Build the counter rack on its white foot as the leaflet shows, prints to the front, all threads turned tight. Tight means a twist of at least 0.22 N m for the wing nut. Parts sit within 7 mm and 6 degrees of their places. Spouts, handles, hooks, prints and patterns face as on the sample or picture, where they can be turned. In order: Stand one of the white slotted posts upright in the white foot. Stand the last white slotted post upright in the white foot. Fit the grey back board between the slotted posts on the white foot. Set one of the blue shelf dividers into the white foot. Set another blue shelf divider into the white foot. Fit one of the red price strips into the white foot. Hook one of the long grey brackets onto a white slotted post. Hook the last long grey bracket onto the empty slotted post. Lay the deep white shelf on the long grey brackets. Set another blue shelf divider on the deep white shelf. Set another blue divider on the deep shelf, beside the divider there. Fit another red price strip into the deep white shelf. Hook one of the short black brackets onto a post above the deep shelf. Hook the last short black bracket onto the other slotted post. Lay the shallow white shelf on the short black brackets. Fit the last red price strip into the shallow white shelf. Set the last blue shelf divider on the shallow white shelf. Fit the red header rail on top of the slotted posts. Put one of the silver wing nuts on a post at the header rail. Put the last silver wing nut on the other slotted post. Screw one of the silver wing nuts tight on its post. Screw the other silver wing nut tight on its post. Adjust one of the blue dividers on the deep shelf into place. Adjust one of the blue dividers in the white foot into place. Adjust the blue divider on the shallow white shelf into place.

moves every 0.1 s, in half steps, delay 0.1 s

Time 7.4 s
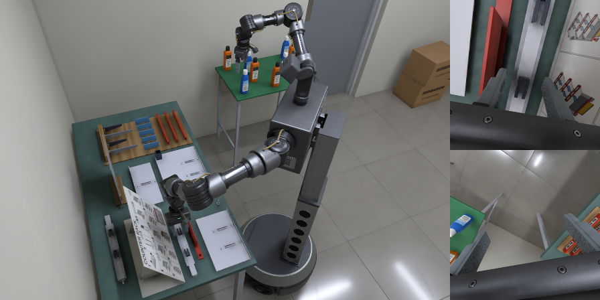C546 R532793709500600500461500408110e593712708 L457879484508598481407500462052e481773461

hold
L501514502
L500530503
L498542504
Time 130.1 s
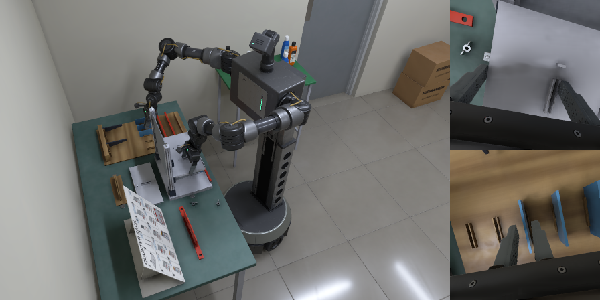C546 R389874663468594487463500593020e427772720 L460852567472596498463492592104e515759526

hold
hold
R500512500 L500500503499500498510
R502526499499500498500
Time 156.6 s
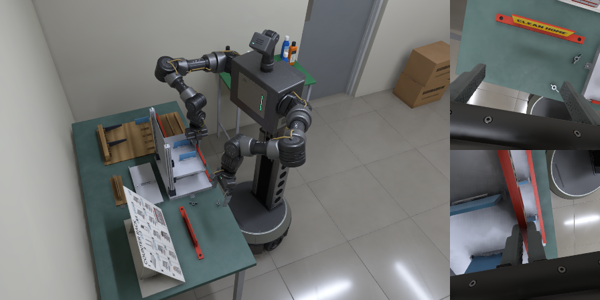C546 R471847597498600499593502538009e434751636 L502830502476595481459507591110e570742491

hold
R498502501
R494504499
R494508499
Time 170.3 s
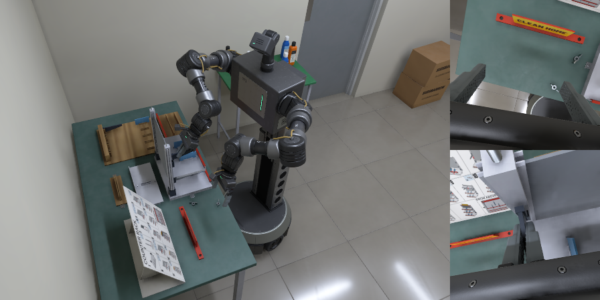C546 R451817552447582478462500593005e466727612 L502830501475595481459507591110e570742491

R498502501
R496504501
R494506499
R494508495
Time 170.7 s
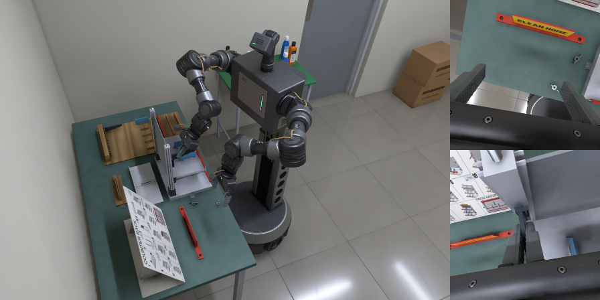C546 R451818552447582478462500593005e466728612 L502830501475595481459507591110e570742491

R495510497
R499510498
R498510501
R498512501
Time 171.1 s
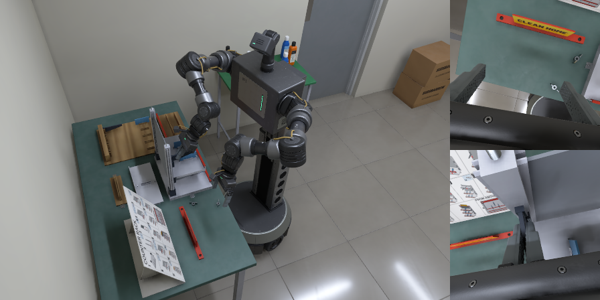C546 R450820551447582478462500593005e466729612 L502830501475595481459507591110e570742491

R500514500
R500514500
R500512500
R500512500
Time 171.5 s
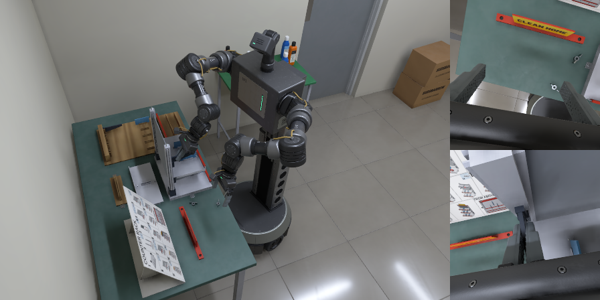C546 R450822551447582478462500593005e465731611 L502830501475595481459507591110e570742491

R500512500
R500512500
R500512500
R500512500
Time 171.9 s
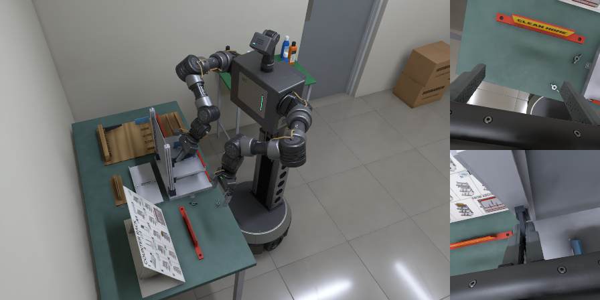C546 R450825551447582478462500593005e465733610 L502830501475595481459507591110e570742491

R500512500e503502498
R500512500502498499500
R500512500
hold
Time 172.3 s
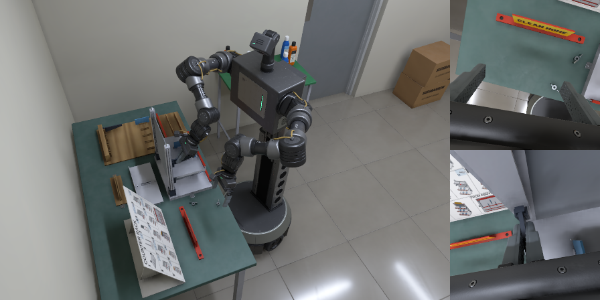C546 R450827551447582478462500593005e466734609 L502830501475595481459507591110e570742491

hold
R500500500
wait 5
R500500500500500500515
hold
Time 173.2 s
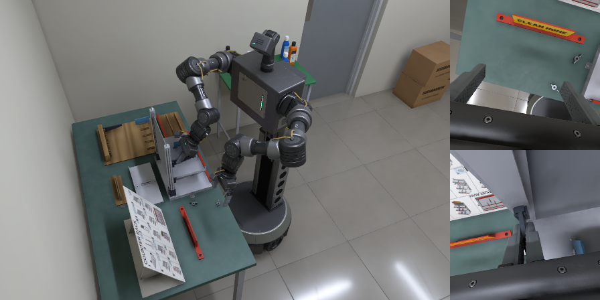C546 R450828551447582479462499592005e466734609 L502830501475595481459507591110e570742491

hold
hold
R500496500 L503496495
R501480502 L517482476
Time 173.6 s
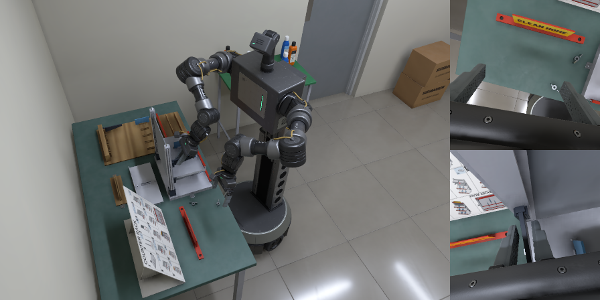C546 R450828551447582479462499592020e466734609 L502830501475595481459507591110e571742491

R500460503 L536466455
R501440502 L554452433
R502424503 L559448426
R504408512 L551454435
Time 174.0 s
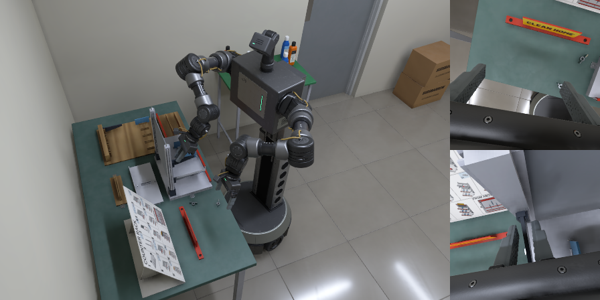C546 R450821551447582478462500592020e466730611 L508825493476595481459507591110e580741489

R500398526 L536468455
R488398543e501418560 L514484479
R468404550498500501500e504414570
R438420544e491434570 L498498501
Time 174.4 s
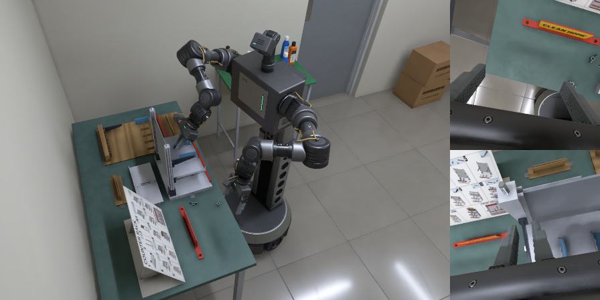C546 R450802555447582478462499592020e466716620 L516818483475595482459507591110e591740488

R414440529
R395456511500498500500
R385472499
R381486494
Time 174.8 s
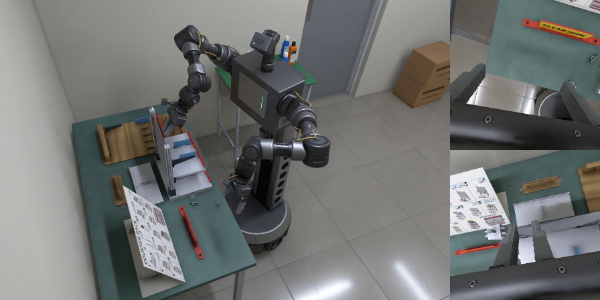C546 R435788562446581477461500592020e462708632 L516817484475595481459507591110e591740488

R381498494
R385512496
R393532500
R412562508500502500500
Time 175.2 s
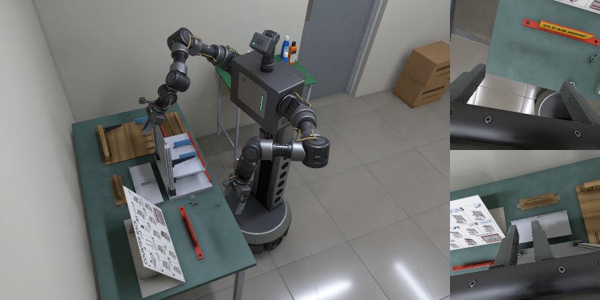C546 R411787561447582478461500592020e454713635 L515818483475595481459507591110e591740488

R435588518e448566505
R463606527e440576517
R485610532e435584528
R497608538e442580530
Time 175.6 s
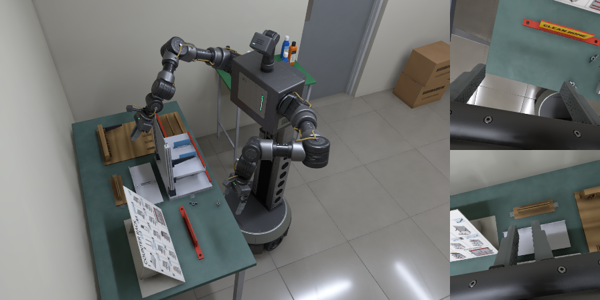C546 R397806564447582478462500592020e441730637 L515818483475595481459507591110e591740488

R500596538500502500500
R495570532
R490546523
R491520512
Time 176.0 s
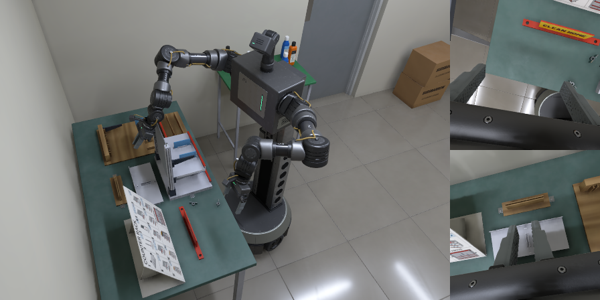C546 R396823571447582479462500593020e434740641 L515818484475595481459507591110e591740488

R497508505
hold
hold
hold
B505500495
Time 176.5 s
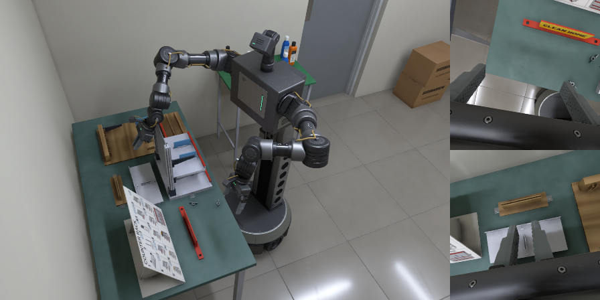C546 R395825572447582479462499593020e434741642 L515818483475595481459507591110e591740488

B517500482
B532499467
R486508498 L485504497 B543498455
R482512499 L480506498 B551498448
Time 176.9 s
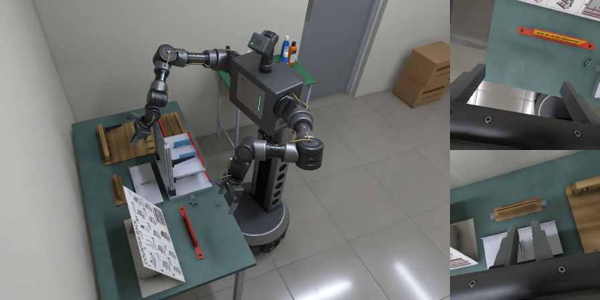C546 R388823578445581481467499594020e428741644 L504817483474595482463507593110e578740483

L486504501 B553498448
B549498450
R508494504 B540498458
B528499472
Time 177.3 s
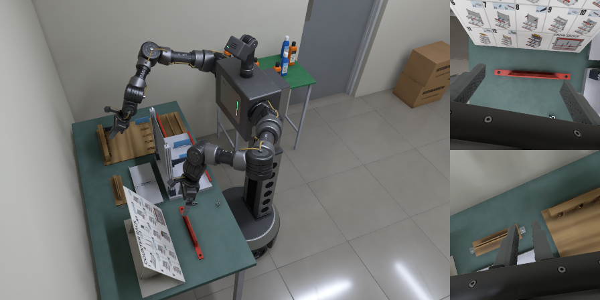C546 R358826594444582490482499598020e412741655 L457818482473595487479507597110e534740472

L512494503 B514500487
R510494497 L512496499 B502500490
B499500477
L507498502 B499500459
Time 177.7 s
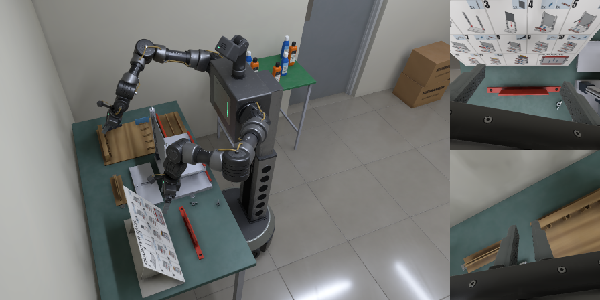C546 R350825603443582494488500599020e407741659 L442818485472595489484507599110e517740470

R495502509 B500500445
L487500510 B500500439
B500500441
B500500451
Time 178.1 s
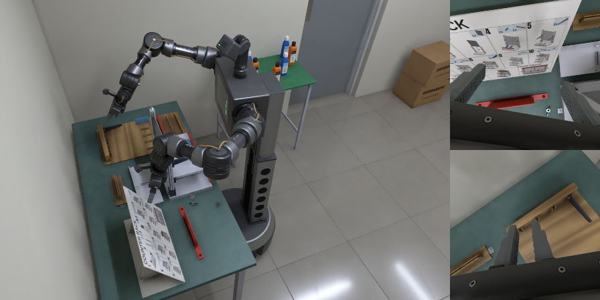C546 R350825631443582503504499600020e414741679 L423818501470595493500507600110e495740474

B500500465
R508492491 B500500484
R503498490 L504502492
hold
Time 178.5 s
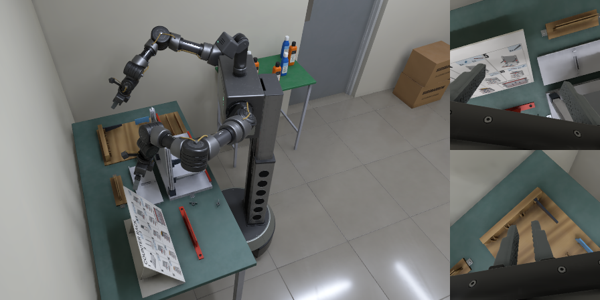C546 R352824652443582508514500599020e420741692 L411817515469595496510507599110e478740480

R496502498
hold
hold
hold
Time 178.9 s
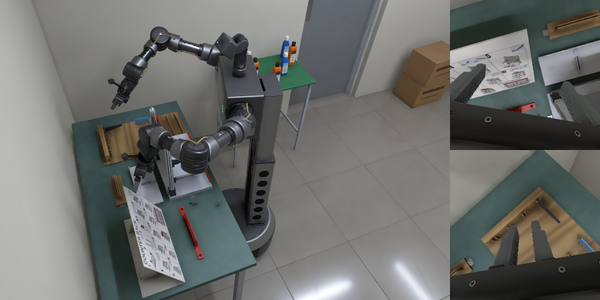C546 R351825650443582509514499599020e420741691 L411818513469595496510507599110e479740480

hold
hold
hold
hold
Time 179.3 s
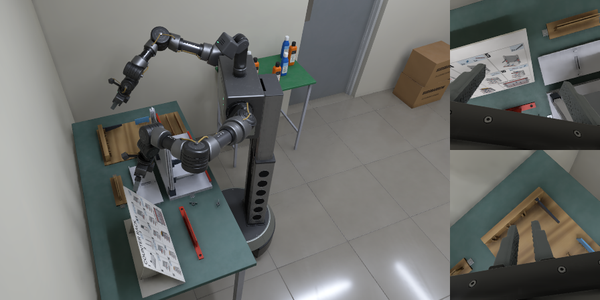C546 R352825651443582509514499599020e420741691 L411818513469595496510507599110e479740480

R490520510500492500503 L497512512504492499500
R478542517500484500500 L491528525509484498460
R461568528499476498500e490556543 L484538535512474496460
R450584534499470498500e489576551 L481540540516468495460
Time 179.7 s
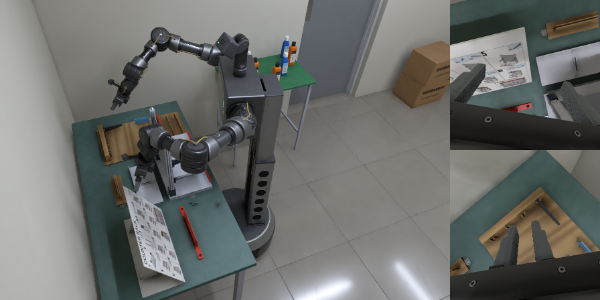C546 R350828652443582506509499600023e420743693 L411820515470595497505504600110e477742480

R447594539499466498500e491582547 L484538541518462494460
R450596539500466500500e497592545 L487534538517462492460
R453598537500466503500 L490530536517462492460
R454596536498468504500 L490528533517462492462
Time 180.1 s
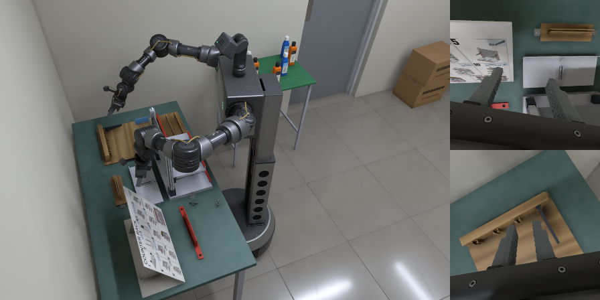C546 R340846659444583494488500599023e418759702 L407828523475597501481494598057e470745484

R455596533498470504500e504596505 L489528531515462491500
R458592530497470502500 L487528533515462491500
R474578518498478501500 L486528534515462491500
R488558507500488503500 L486528534515462491500
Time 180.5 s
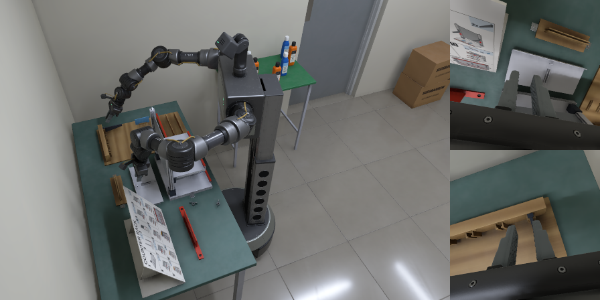C546 R330867666446582480465500594023e418782702 L404834531480598507452485586019e462750489

R499530498 L489528531513462490500
L491530530513462490500
R500498500 L488530530513462490500
L486530531513462490500
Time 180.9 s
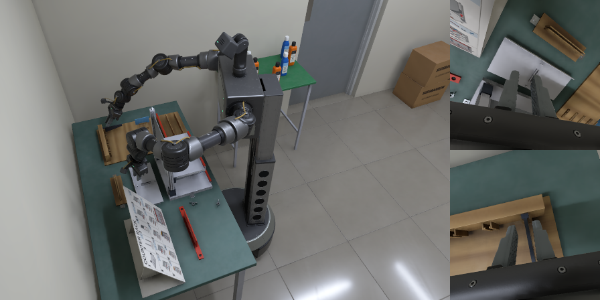C546 R329873667446581478463500593023e419785700 L402840536484598510433482572019e458754492

L483530531513462490500
L485530529513462490500
L485532527511460491500e482522519
L485532527512460493500
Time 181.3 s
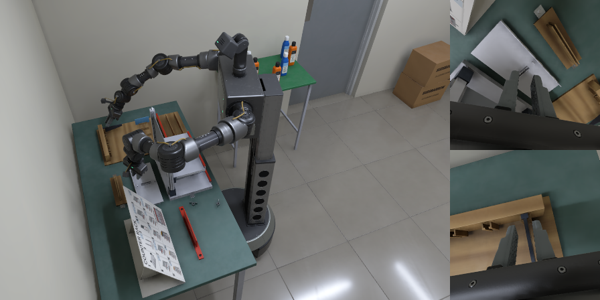C546 R329873667446581478463500593023e419785700 L399846542488598516415482549019e454760496

L484532528512460493500
L483534526512460493500
L484538525512462493500
L484540522512462493500
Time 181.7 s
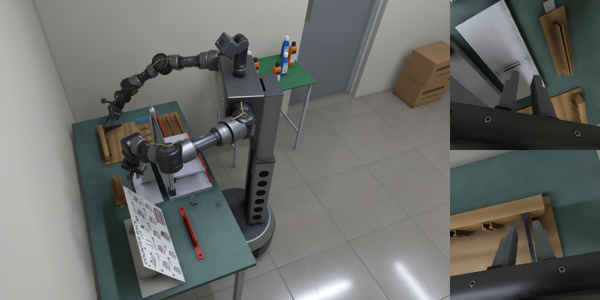C546 R329873667446581478463500593023e419785701 L396852548488597520404484522019e451765499

L485542519512462493500
L485544519514460492500
L488550517514460492500
L490554513514462492500
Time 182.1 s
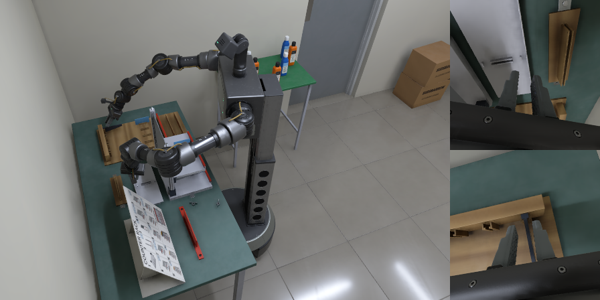C546 R329873667446581478463500593023e419785700 L393861552488596525401489495019e449774502

L493558508513462490500
L495558506511466489500
L498556504508476491500
L500548503505486496500
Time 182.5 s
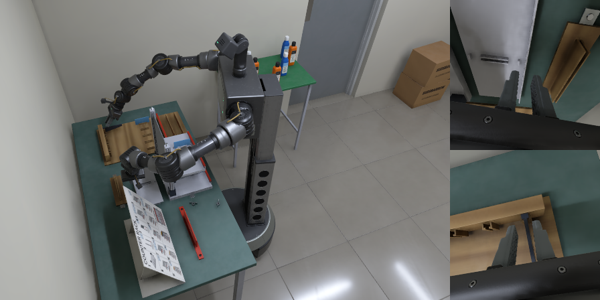C546 R329873667446581478463500593023e419785700 L391872554487594531405497468019e449784504

L500530500
L500512500500498500500
hold
hold
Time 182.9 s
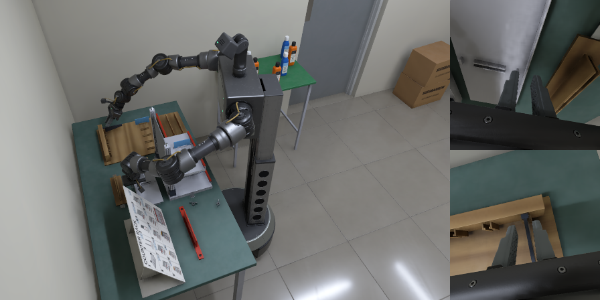C546 R329873667446581478463500593023e419785700 L391879554487594532407500462019e449789505

hold
hold
R500514500
R500528503
R501540502
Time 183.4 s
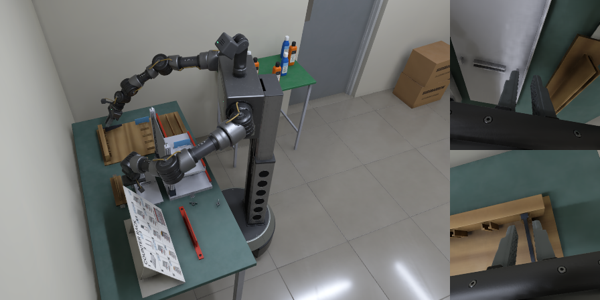C546 R329874667446581478463500593023e419786700 L391879554487594532407500462019e449789505

R500540500
R500536500
R500528500
R502518499
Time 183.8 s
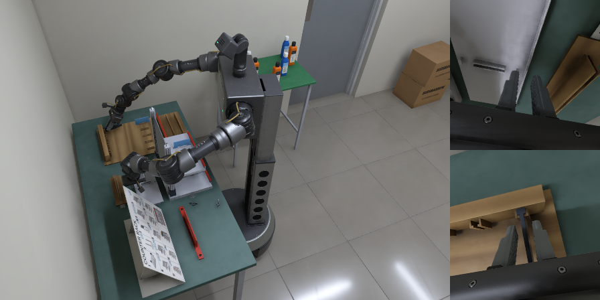C546 R329882667446581478463500593023e420793696 L391879554487594532407500462019e449789505

R500506500
hold
R501500502500500500477
hold
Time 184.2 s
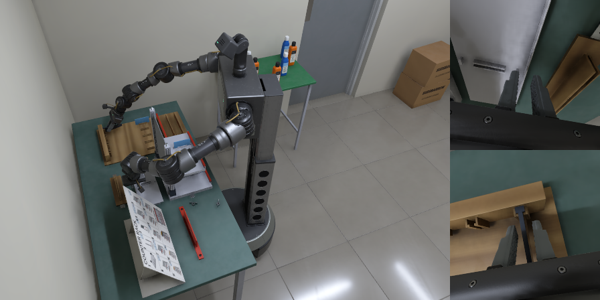C546 R329883667446581478463500593023e420795694 L391879554487594532407500462019e449789505

hold
hold
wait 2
R500482500
R500466500
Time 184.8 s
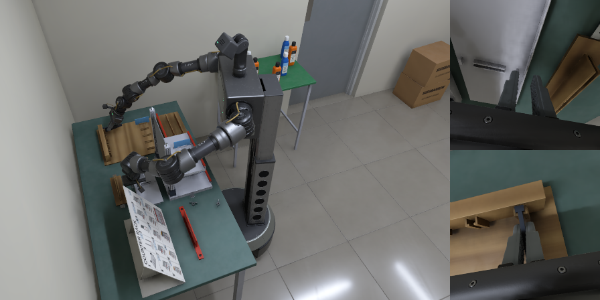C546 R329883667446581478463500593005e420795695 L391879554487594532407500462019e449789505

R500450500
R500448500
R500446500
R503446498499500498500
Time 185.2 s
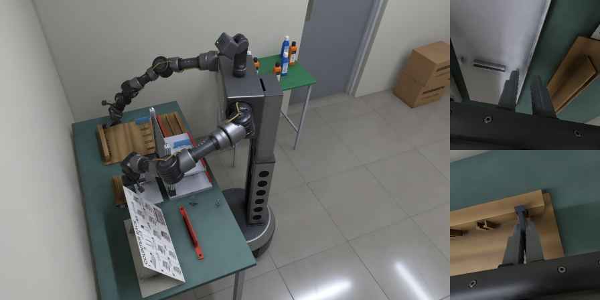C546 R329875667446581478463500593005e419788699 L391879554487594532407500462019e449789505

R518436491492502493500
R538424480489506489500
R562420469487508487500
R583424460489510489500e510426555
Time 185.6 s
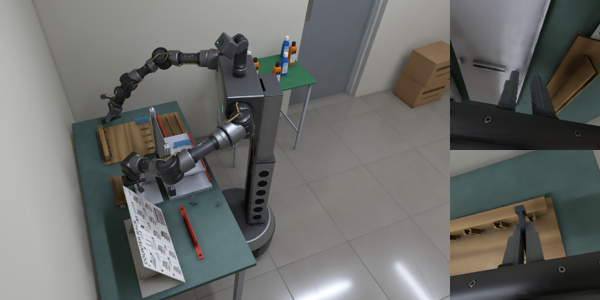C546 R332863665448582476465505593005e419777707 L391879554487594532407500462019e449789505

R595432456491510492500
R600438455494510492500
R602444456495508494500
R604448457495508494500
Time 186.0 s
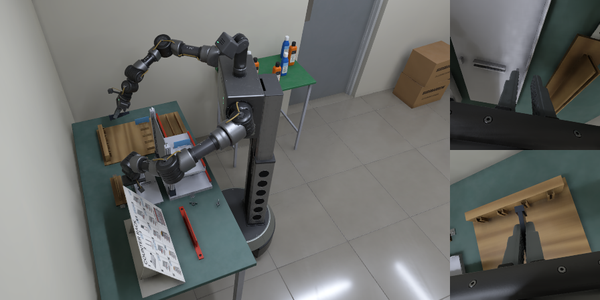C546 R350849657451583474472513595005e421764717 L391879554487594532407500462019e449789505

R607452462498508494500
R611452467499510493500e507452502
R613456473502508493500e503448488
R616460476504506492500e502446480
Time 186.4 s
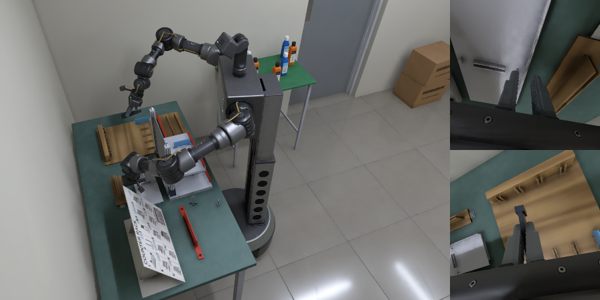C546 R370839650452584475478516596005e423756720 L391879554487594532407500462019e449789505

R616462476505502494500e501446472
R615462471509498495500
R611462464512492499500
R607460455511490501500
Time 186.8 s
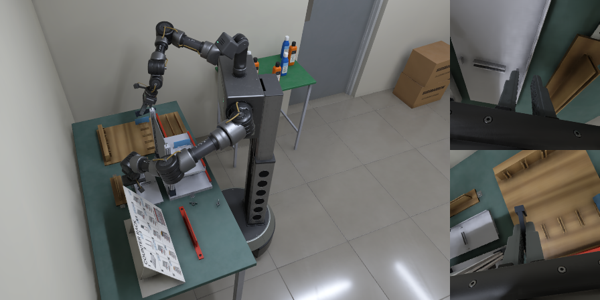C546 R396830644455587479479512597005e423742712 L391879554487594532407500462019e449789505

R601460444509490505500
R598460437508488507500e512420369
R595458431506486508500e536400350
R589458428506486511500e552402345
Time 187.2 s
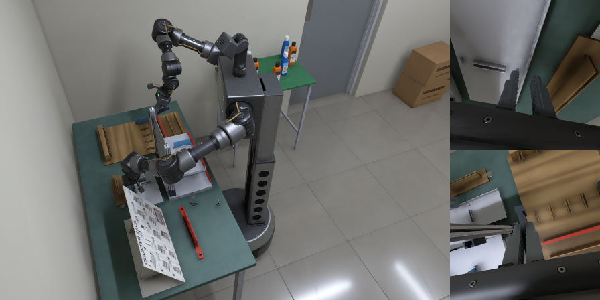C546 R415821633453586480471506596005e426726687 L391879554487594532407500462019e449789505

R573468431504488512500e553430357
R548480435503488513500e544464384
R510498451502492509500
R479512473
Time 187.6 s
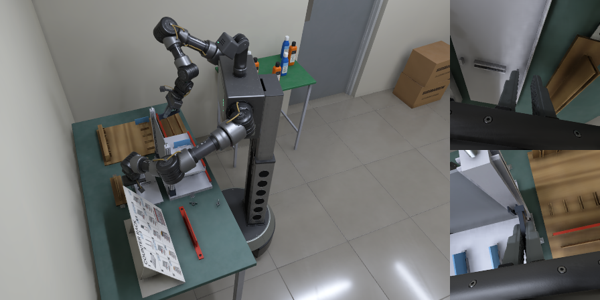C546 R428816619447582479463500593005e434717664 L391879554487594532407500462019e449789505

R475512491
R487506500
hold
hold
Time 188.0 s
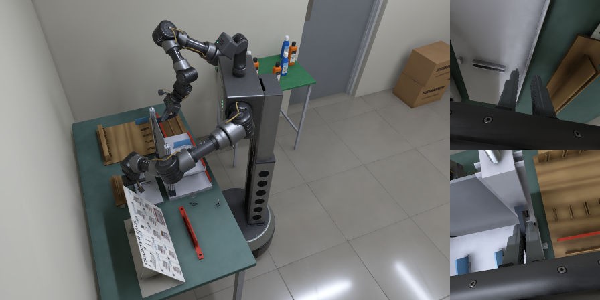C546 R424818617447582478462500593005e432719665 L390879554487594532407500462019e449789505

hold
hold
hold
R496504498
